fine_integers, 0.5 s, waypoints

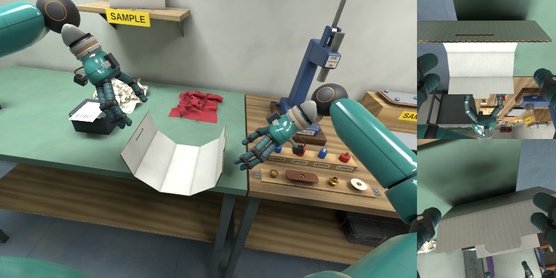R 507 -304 86, 7 66 -75, -96 26 14, 96, tips 0 -57 145, 12 56 147, -12 56 147. L 550 -5 176, -6 -51 -86, 99 -16 3, 100, tips 0 59 145, 12 -57 147, -12 -58 146. Base. Camera 77 -172 458, 79 -5 -61, -1 -100 7
50669,-30422,8560,-15050,20744,7225,9577,0,-5724,14527,1152,5551,14672,-1152,5575,14683,54972,-482,17587,20740,17498,-5467,9999,0,5940,14541,1152,-5745,14685,-1151,-5793,14647,0,0,0

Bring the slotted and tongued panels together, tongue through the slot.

53094,-28760,8511,-18276,18625,5141,9593,0,-5747,14523,1152,5589,14668,-1151,5613,14678,55729,1705,12355,20451,16808,-5865,10051,0,5965,14535,1151,-5760,14652,-1151,-5849,14605,21,34,-2
